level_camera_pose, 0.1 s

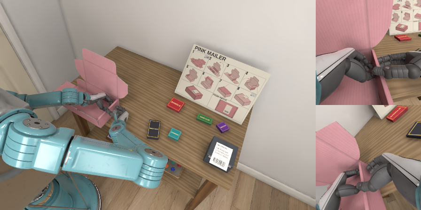R -171 779 611, -71 22 66, 67 48 56, 50, tips 21 13 125, 21 81 126, 3 74 124. L -188 812 636, 55 81 -19, -31 -1 -95, 14, tips 14 -33 124, 22 -62 126, 4 -63 125. Base. Camera 841, 6 76 64, 100 -8 0
R457695403429522566567548556050t500500500i500500500m500500500 L453703409555581481469499405014t500500500i500500500m500500500 B500500500

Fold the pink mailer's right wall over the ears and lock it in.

R453696403426518565566541563049t493501499i500499500m500502503 L455702408557580480467500406020t503503500i504494501m499500500
